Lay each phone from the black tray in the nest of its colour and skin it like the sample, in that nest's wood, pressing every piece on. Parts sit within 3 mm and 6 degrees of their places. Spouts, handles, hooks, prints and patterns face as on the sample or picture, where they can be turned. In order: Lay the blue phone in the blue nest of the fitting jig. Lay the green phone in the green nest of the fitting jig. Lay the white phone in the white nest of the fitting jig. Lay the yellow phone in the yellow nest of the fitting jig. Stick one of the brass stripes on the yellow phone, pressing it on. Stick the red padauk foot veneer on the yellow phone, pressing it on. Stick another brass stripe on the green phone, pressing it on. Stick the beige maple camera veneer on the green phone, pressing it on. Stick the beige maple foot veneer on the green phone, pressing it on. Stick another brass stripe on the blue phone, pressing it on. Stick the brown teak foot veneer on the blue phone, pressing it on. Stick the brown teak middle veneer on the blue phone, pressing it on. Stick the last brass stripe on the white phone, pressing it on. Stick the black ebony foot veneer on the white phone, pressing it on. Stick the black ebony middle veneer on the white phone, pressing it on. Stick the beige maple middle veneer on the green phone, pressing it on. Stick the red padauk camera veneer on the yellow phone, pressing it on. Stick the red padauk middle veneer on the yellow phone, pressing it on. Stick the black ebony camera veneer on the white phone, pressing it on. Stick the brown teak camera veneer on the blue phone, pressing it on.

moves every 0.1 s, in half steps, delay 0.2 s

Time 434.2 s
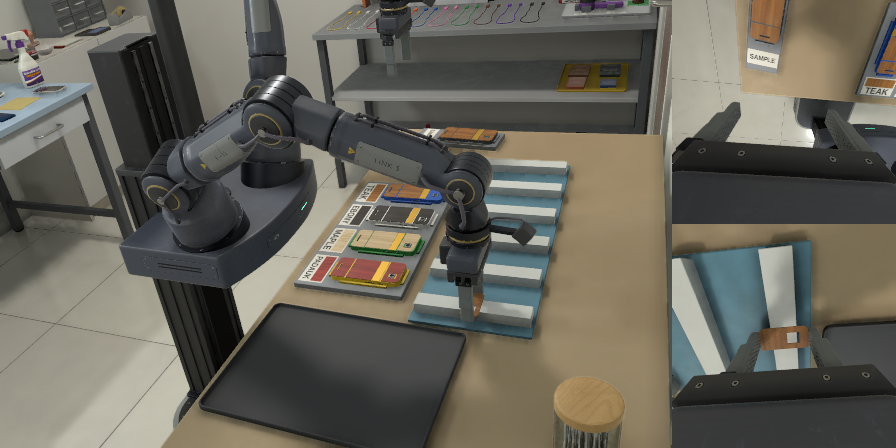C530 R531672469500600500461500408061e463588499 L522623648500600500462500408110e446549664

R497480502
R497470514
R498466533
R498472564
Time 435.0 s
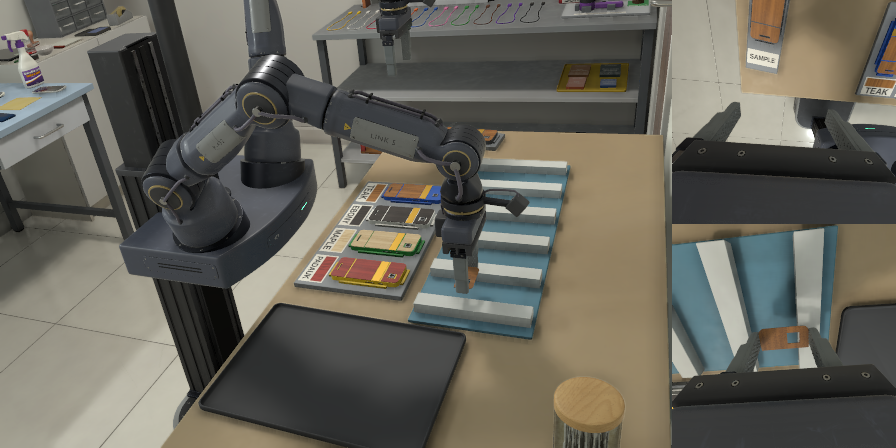C530 R531664484500600500461500408061e460577507 L522623648500600500462500408110e446549664

R499500612
R497498610
R498498608
R498498608
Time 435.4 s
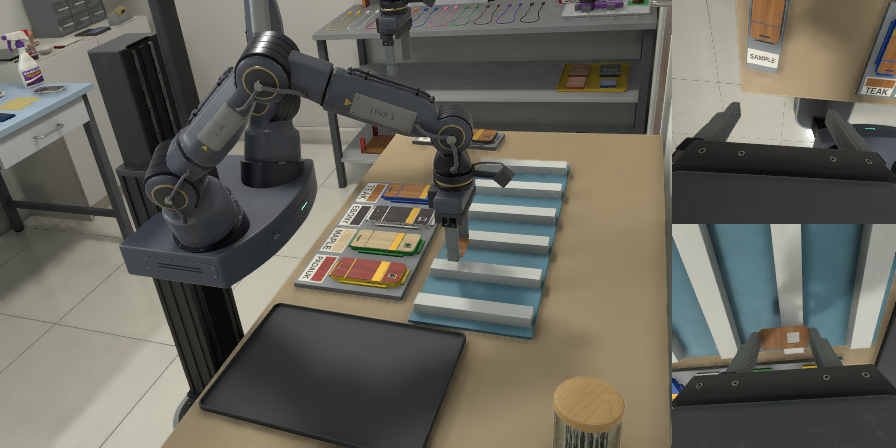C530 R531664507500600500461500408061e460572517 L522623648500600500462500408110e446549664

R497500610
R497500606
R496500609
R499498609
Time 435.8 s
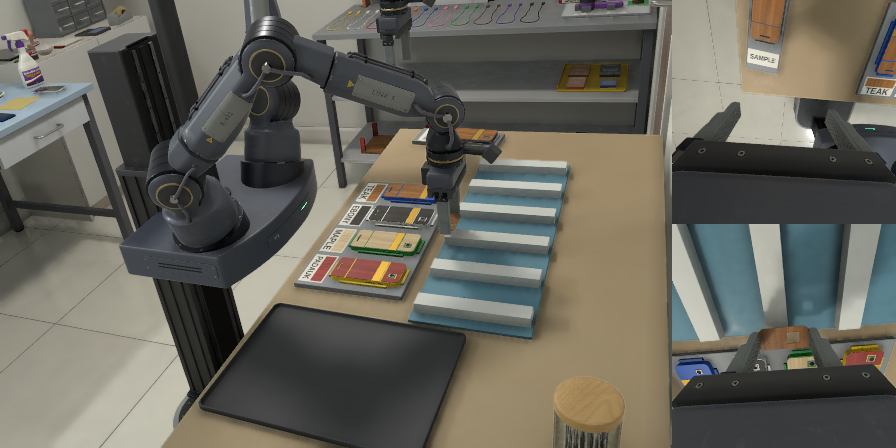C530 R531664530500600500461500408061e461569527 L522623648500600500462500408110e446549664

R497498610
R496500609
R497504603
R498510590
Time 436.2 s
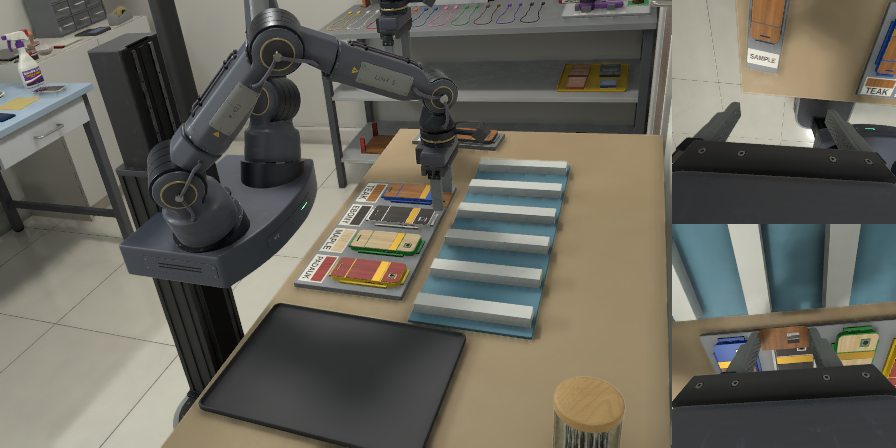C530 R531664553500600500461500408061e463570539 L522623649500600500462500408110e446549664

R498518572
R498520543
R498518518
R498512504
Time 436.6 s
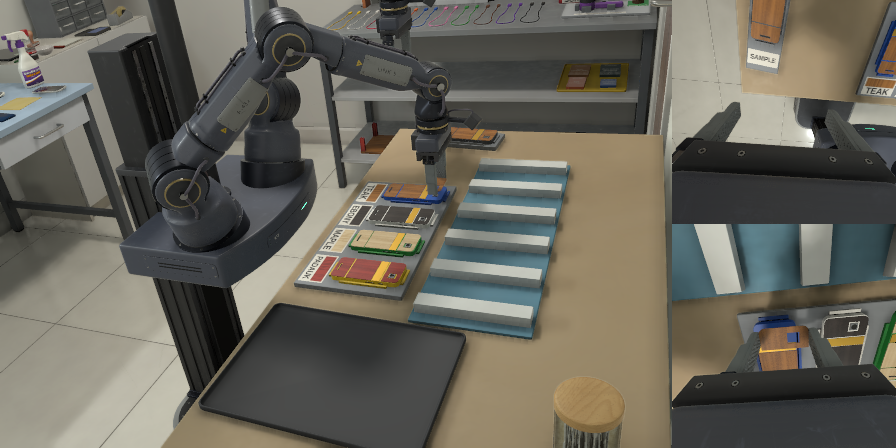C530 R531667569500600499461499408061e465572546 L522623649500600500462500408110e446549664

hold
hold
hold
hold
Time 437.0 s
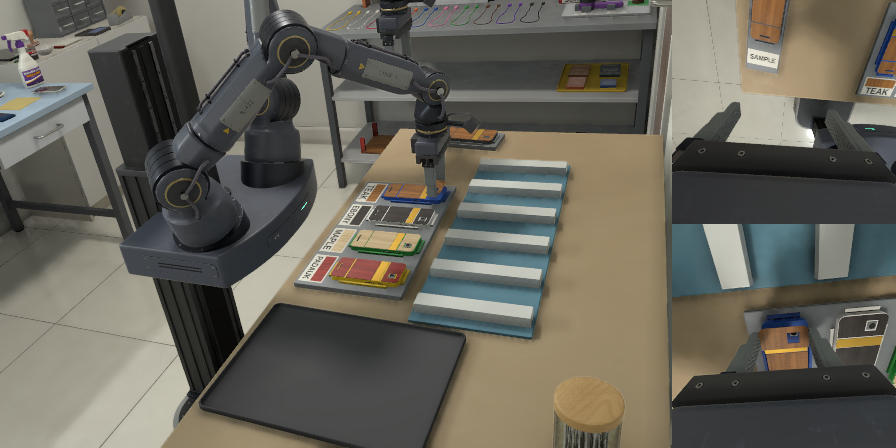C530 R531670572500600500461500408061e466573548 L522623649500600500462500408110e446549664

hold
R498498497
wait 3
R497504499
R497510499
R499512498
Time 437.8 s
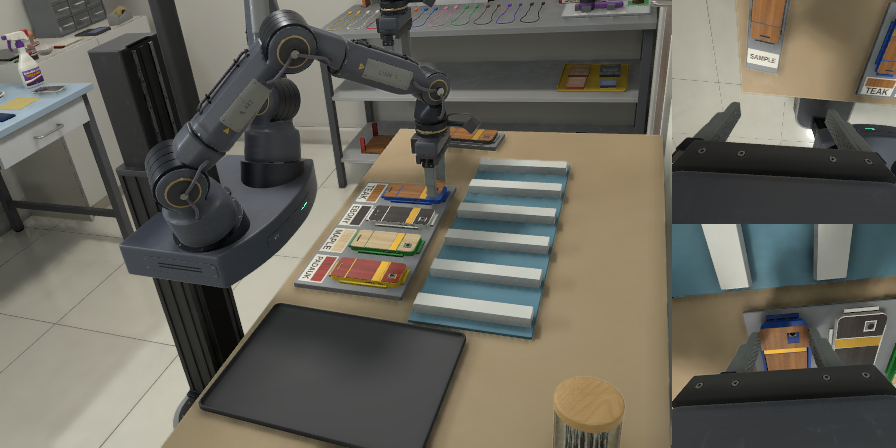C530 R531670571500600500461500408061e466573548 L522623649500600500462500408110e446549664

R499510498
hold
R497502499500500500510
R497500499500500500506
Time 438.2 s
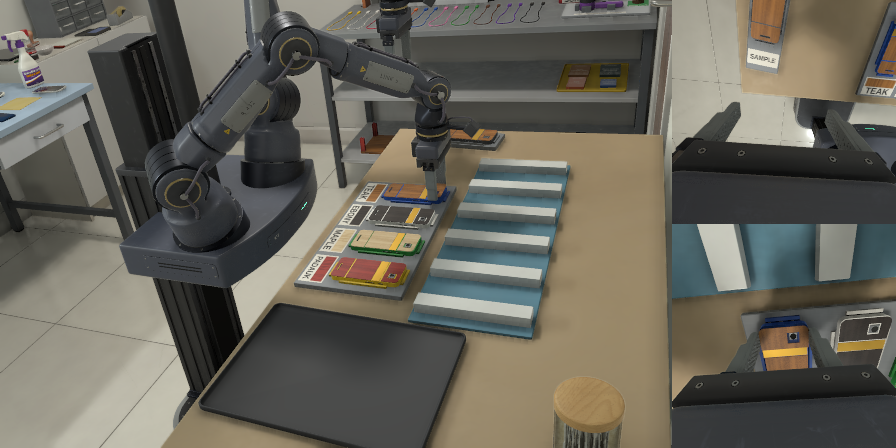C530 R531672571500600500461500408061e467574548 L522623649500600500462500408110e446549664

hold
hold
hold
hold
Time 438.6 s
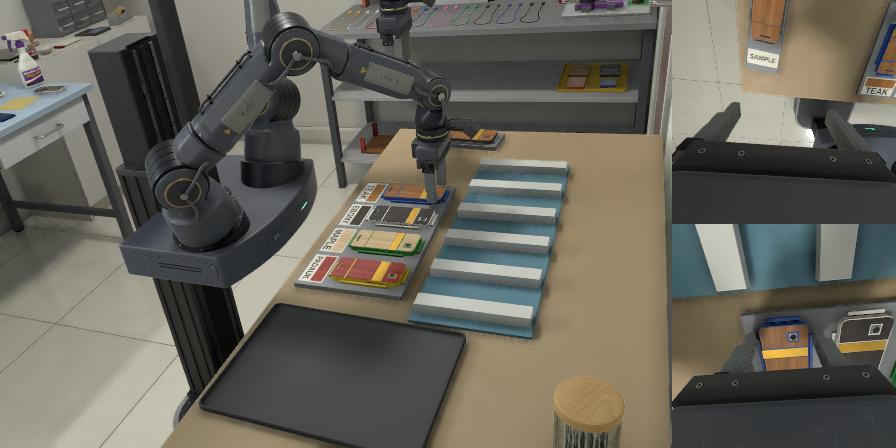C530 R531672571500600500461500408071e467574548 L522623649500600500462500408110e446549664

hold
R497490499
R497484499500500500472
R497486499
hold
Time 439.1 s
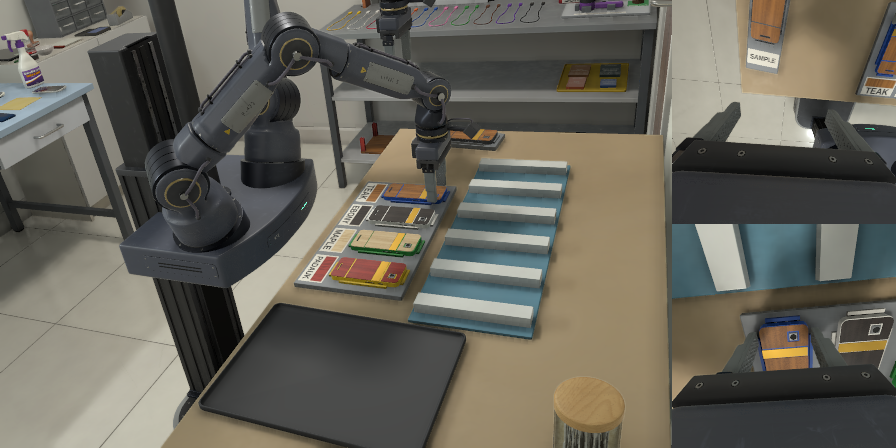C530 R531671571500600500461500408060e466574548 L522623649500600500462500408110e446549664

hold
hold
R497504499
R497510499
R498510497
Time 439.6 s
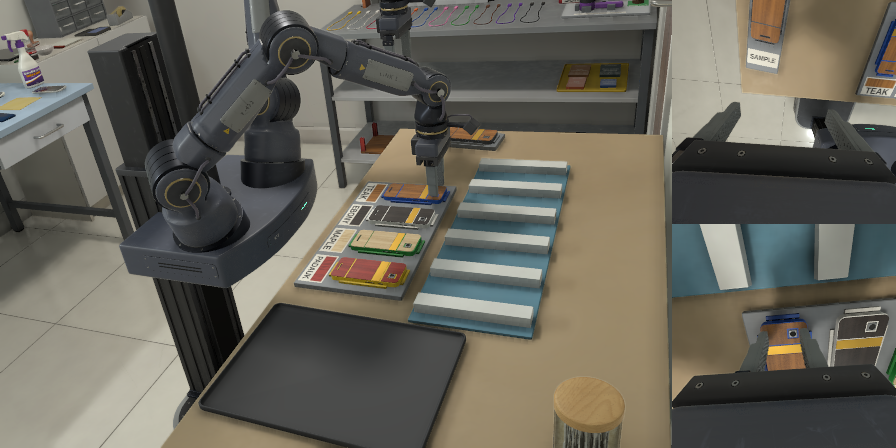C530 R531670571500600500461500408039e466574548 L522623649500600500462500408110e446549664

R498506497
hold
R497504499
R497506499
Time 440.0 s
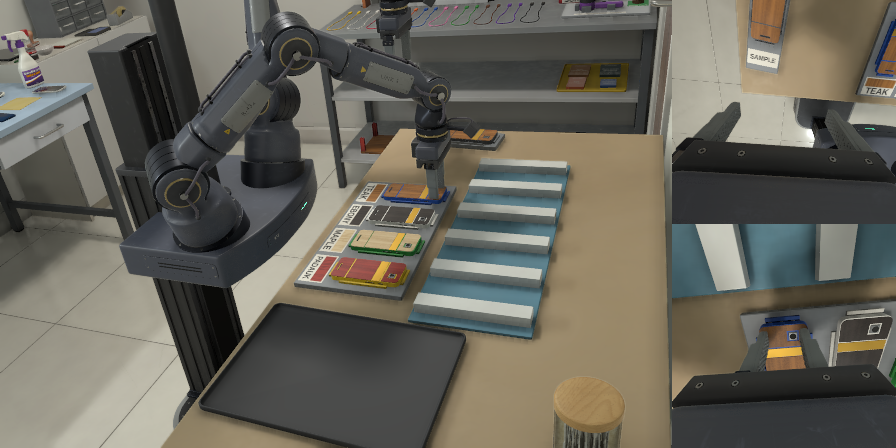C530 R531672571500600500461500408039e467574548 L522623649500600500462500408110e446549664

R497508499
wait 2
R497496499
R497480499
R496454498
R492430498502500499540
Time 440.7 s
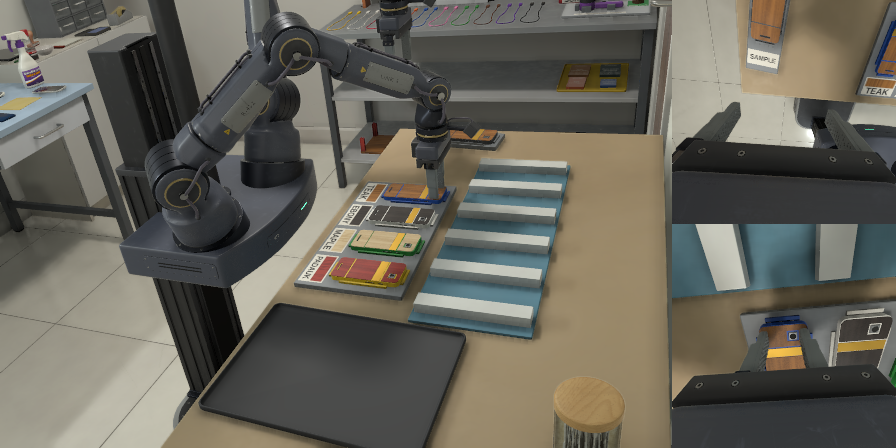C530 R531672571500600500461500408039e467574548 L522623649500600500462500408110e447549664

R483412497502500499540
R471402493500500500540
R454400490500500500540
R442404486500500500540
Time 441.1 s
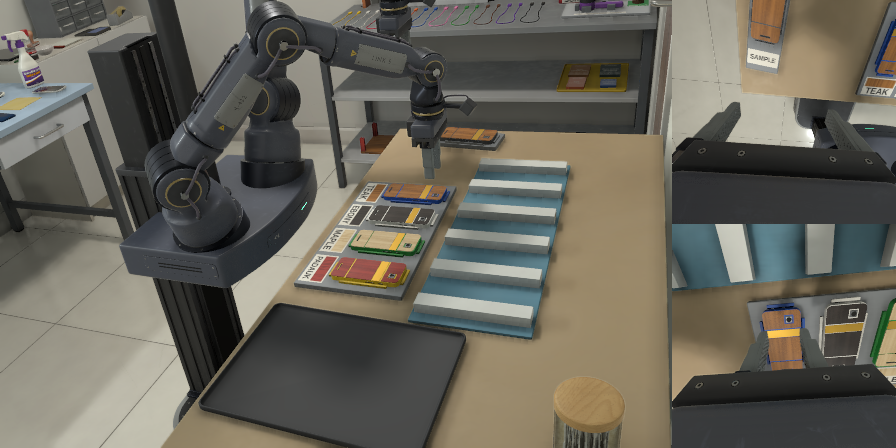C530 R528654571500600500461500408039e459566546 L522623649500600500462500408110e446549664

R433410483500500500540
R430420482498500501540
R436432483498500501531
R445444486
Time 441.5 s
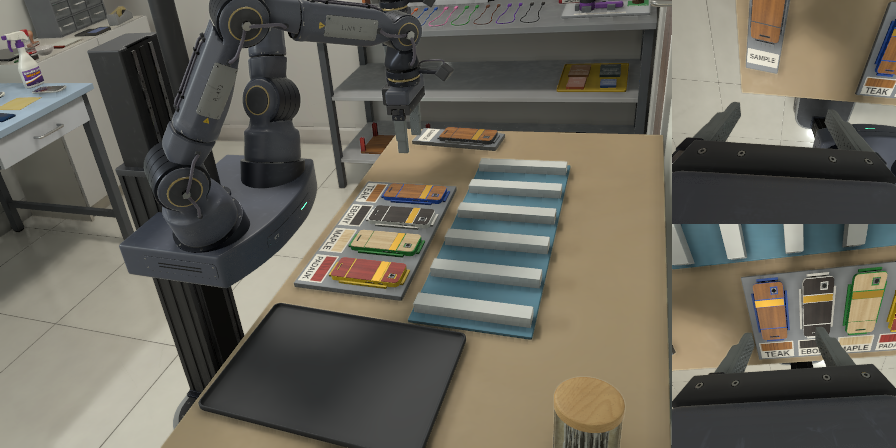C530 R517637568500600500461500408079e448557542 L522623649500600500462500408110e447549664

R462460490
R475476495
R488490496
hold
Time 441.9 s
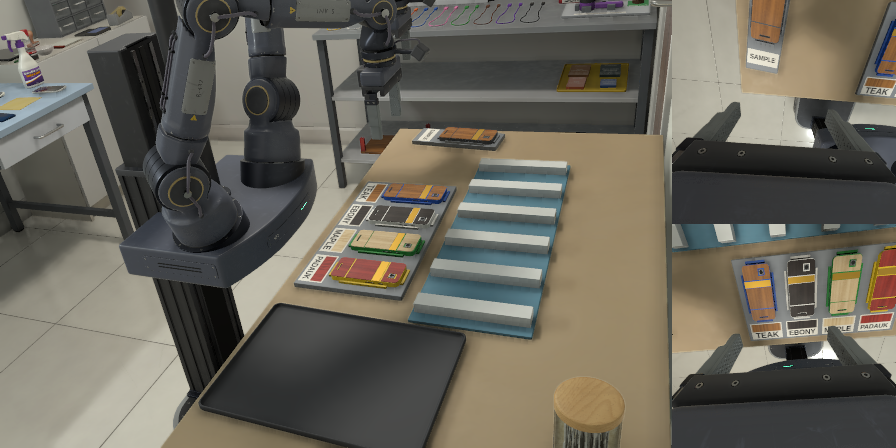C530 R507627566500600500461500408110e436550537 L522623649500600500462500408110e447549664

hold
R497498499
hold
hold
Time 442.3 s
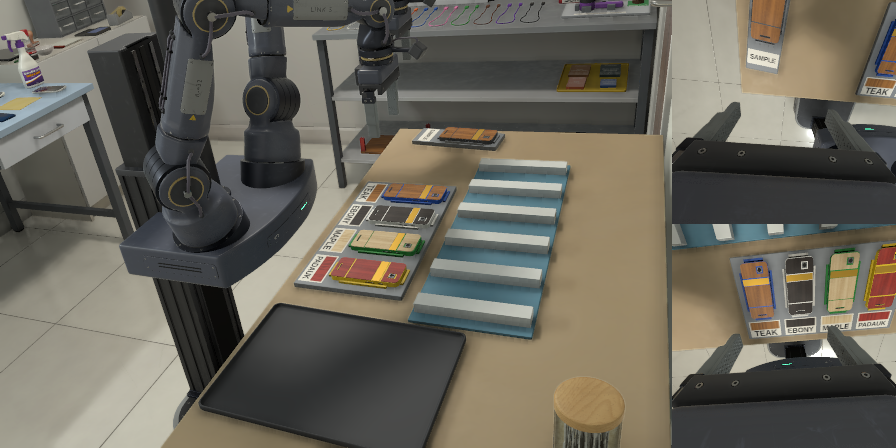C530 R506626565500600499461499408110e435550537 L522623649500600500462500408110e447549664

hold
hold
hold
hold
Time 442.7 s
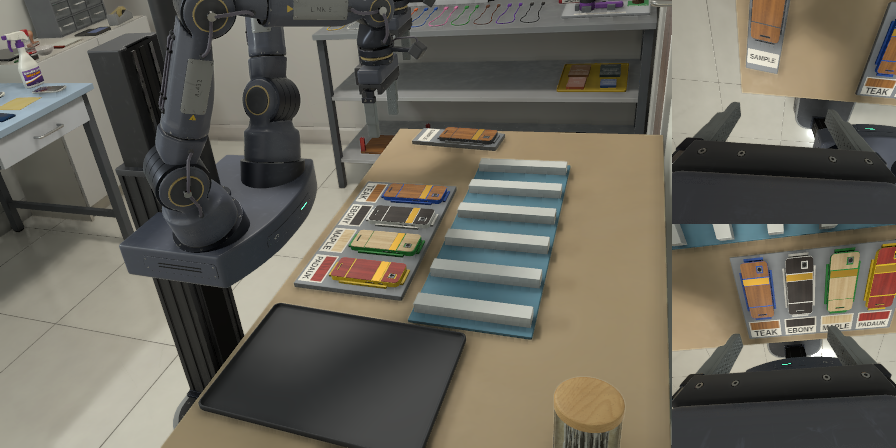C530 R506626565500600500461500408110e435550537 L522623649500600500462500408110e447549664

done
